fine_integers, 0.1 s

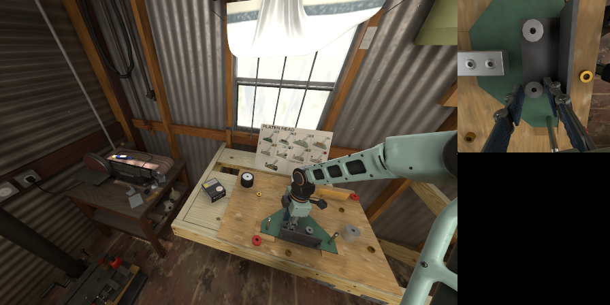R 431 155 64, 1 0 -100, -87 -49 -1, 37. Base. Camera -5 181 690, 69 43 -58, 53 -85 0
43124,15491,6369,-27032,15796,-137,3708,0,0,0

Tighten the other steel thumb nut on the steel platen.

43124,15490,6269,-29950,9328,-33,1714,0,-1,0
